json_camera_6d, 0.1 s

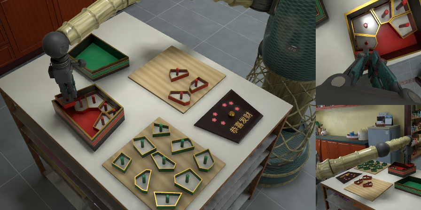R -341 -47 1283, 0 67 75, 11 74 -66, 11. Base. Camera 1049, 0 -67 -74
{"arm": {"position": [-0.341, -0.047, 1.283], "rotation": [0.994, -0.084, 0.073, 0.111, 0.741, -0.662], "gripper": 0.011}, "base": [0.000, 0.000, 0.000]}

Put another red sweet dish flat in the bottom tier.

{"arm": {"position": [-0.341, -0.045, 1.285], "rotation": [0.994, -0.083, 0.072, 0.110, 0.742, -0.662], "gripper": 0.000}, "base": [0.000, 0.000, 0.000]}
